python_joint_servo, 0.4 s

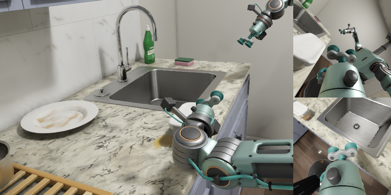R joints 139 60 58 131 42 -1 116, 502 -195 1093, 54 49 -68, 74 -67 9, 40. L joints 55 77 110 88 -23 -78 132, 500 372 1061, 5 -99 15, -81 5 58, 40. Torso joints 647. Camera 333 1026 1340, 44 -82 -37, -89 -45 -7
right.servo_j([2.424, 1.047, 1.007, 2.286, 0.726, -0.025, 2.021])
right.gripper.move(0.040)
left.servo_j([0.959, 1.339, 1.916, 1.542, -0.394, -1.359, 2.306])
left.gripper.move(0.040)
torso.move(0.647)

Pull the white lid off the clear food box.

right.servo_j([2.391, 1.007, 0.990, 2.205, 0.737, -0.078, 2.110])
left.servo_j([0.780, 1.545, 1.699, 1.906, -0.742, -0.795, 1.858])
